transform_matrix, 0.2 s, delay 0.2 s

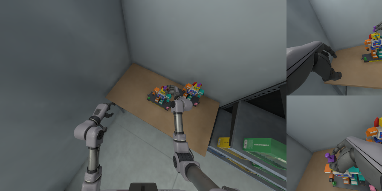R 591 -184 279, 44 75 -50, 79 -58 -18, 8, tips 15 31 124, 22 64 125, 5 45 63, -12 43 55, -28 41 51. L 404 215 331, 31 -29 -91, -94 7 -34, 32, tips 15 -14 124, 23 -78 126, 5 -43 74, -11 -40 66, -27 -38 59. Base. Head 0 66. Camera 219 0 980, 41 0 -91, 0 -100 0
right matrix: 0.423 0.793 0.439 0.591 0.318 -0.584 0.747 -0.184 0.848 -0.176 -0.499 0.279; gripper: 0.008; thumb: 0.015 0.031 0.124; index: 0.022 0.064 0.125; middle: 0.005 0.045 0.063; ring: -0.012 0.043 0.055; little: -0.028 0.041 0.051
left matrix: -0.165 -0.936 0.311 0.404 -0.954 0.072 -0.290 0.215 0.249 -0.345 -0.905 0.331; gripper: 0.032; thumb: 0.015 -0.014 0.124; index: 0.023 -0.078 0.126; middle: 0.005 -0.043 0.074; ring: -0.011 -0.040 0.066; little: -0.027 -0.038 0.059
base: 0.000 0.000 0.000
head: 0.001 1.153

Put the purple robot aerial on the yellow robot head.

right matrix: 0.427 0.788 0.444 0.591 0.316 -0.590 0.743 -0.184 0.847 -0.177 -0.501 0.275; gripper: 0.000; thumb: 0.017 0.043 0.120; index: 0.021 0.052 0.121; ring: -0.012 0.043 0.056
left matrix: -0.165 -0.936 0.311 0.404 -0.954 0.072 -0.290 0.214 0.249 -0.345 -0.905 0.331; thumb: 0.015 -0.015 0.124
